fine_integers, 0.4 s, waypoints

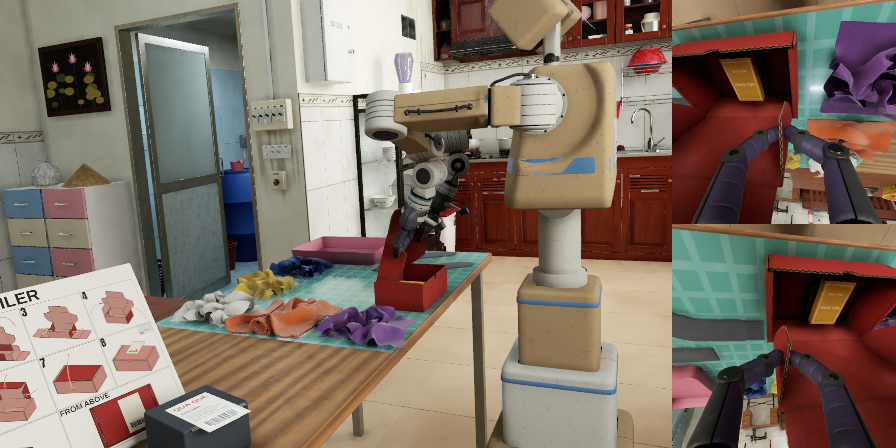R 390 -99 956, 46 13 -88, -5 99 13, 0, tips 0 -7 145, 0 6 146. L 391 90 955, 45 -15 -88, 8 99 -13, 0, tips 0 6 145, 0 -7 146. Base. Camera -151 1516 1287, 44 -88 -16, -90 -44 -7
38950,-9893,95577,-265,26580,1843,0,0,-719,14479,0,627,14559,39072,8988,95498,675,26589,-1981,0,0,643,14514,0,-686,14559,0,0,0

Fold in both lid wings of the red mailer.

38644,-9794,95242,-279,26481,2125,0,0,1009,13559,0,-1819,13127,38826,8998,95183,702,26459,-2196,0,0,-1145,13530,0,1889,13084,-3,-6,0
